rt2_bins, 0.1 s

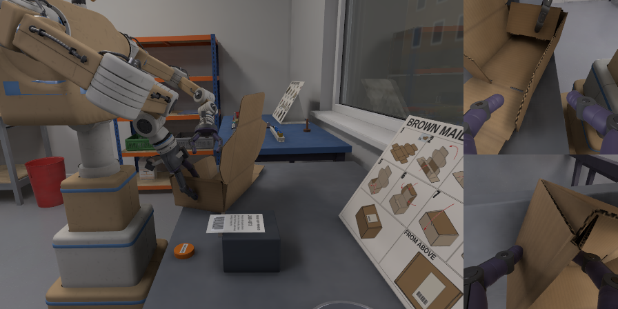R 339 -127 55, 42 18 -89, 4 97 22, 51, tips 0 -28 147, 0 40 148. L 339 152 100, 0 -84 -54, -100 0 0, 73, tips 0 38 146, 0 -51 146. Base. Camera 465 -897 364, -2 97 -26, 100 1 -3

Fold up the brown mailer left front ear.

0 128 127 131 133 127 128 255 128 128 128 128 128 128 137 121 128 133 128 127 111 128 128 128 128 133 128 128 128 128
